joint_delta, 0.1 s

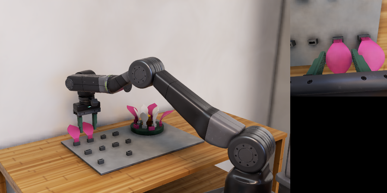R joints -29 71 25 0 84 20, 745 299 869, 0 0 -100, -15 99 0, 56. Torso joints 410. Base. Camera -652 755 1430, 85 -45 -27, -47 -88 1

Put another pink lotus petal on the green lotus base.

R500500500500500500484 B500500500
